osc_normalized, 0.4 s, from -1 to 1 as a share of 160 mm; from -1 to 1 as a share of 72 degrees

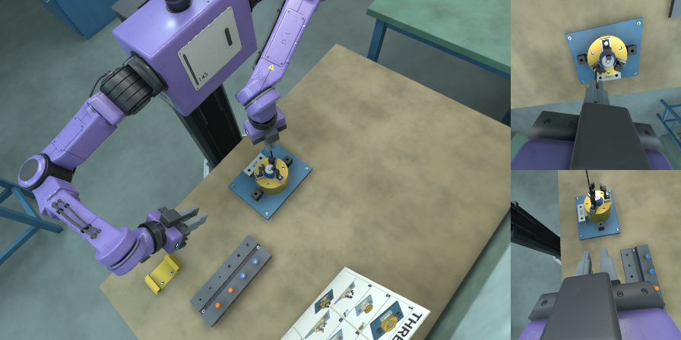R 384 -354 192, 0 71 -71, 100 0 0, 20. L 387 -83 177, 0 0 -100, -36 -93 0, 3. Base. Camera 715 -342 898, -38 22 -90, 74 66 -15

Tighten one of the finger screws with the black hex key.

[0.000, 0.000, 0.000, 0.000, 0.000, 0.000, 0.57, 0.009, 0.004, -0.034, 0.000, 0.000, 0.000, 0.99, 0.000, 0.000, 0.000]
